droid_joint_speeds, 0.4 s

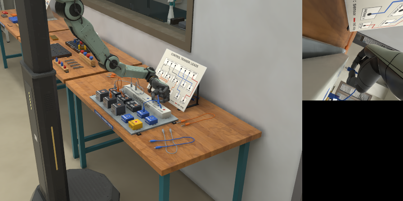R joints -8 27 43 -72 -102 33, 526 -164 86, -71 -65 -27, 67 -74 0, 0, tips 24 42 129, 25 66 131, 8 54 75, -13 52 67. Torso joints 695. Base. Camera -577 -1845 1078, 48 76 -44, 85 -53 1

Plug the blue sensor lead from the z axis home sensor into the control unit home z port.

[0.00, 0.02, -0.07, 0.01, 0.02, 0.05, 1.00, 0.000, 0.000, 0.000, 0.000, 0.000, 0.000, 0.000, 0.000, 0.000, 0.000, 0.000, 0.000, 0.000, 0.000, 0.000, 0.000]
